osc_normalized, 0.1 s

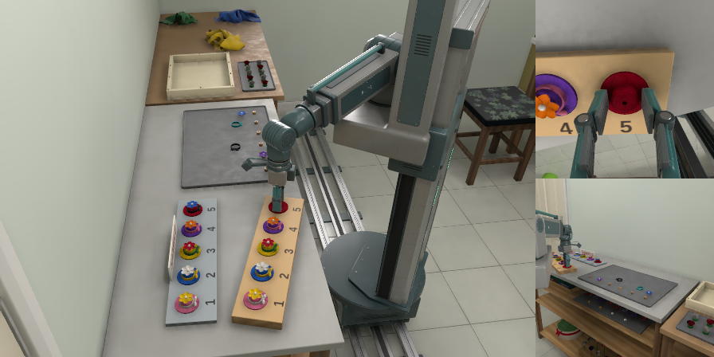R 222 446 50, 0 0 -100, 31 -95 0, 39. Base. Camera -261 1426 944, 38 -71 -59, -89 -46 0

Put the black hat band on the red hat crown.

[0.006, -0.004, 0.066, 0.001, -0.001, -0.007, 0.09, 0.000, 0.000, 0.000]
